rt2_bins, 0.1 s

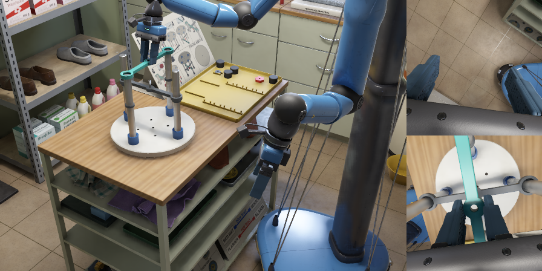R 662 -150 307, 16 20 -97, 80 -60 0, 28. L 379 450 231, 30 4 -95, -24 -96 -12, 94. Base. Camera 595 1431 1047, -6 -83 -56, -100 8 -1

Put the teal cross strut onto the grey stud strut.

0 128 128 120 128 128 128 255 128 128 128 128 128 128 0 128 128 128
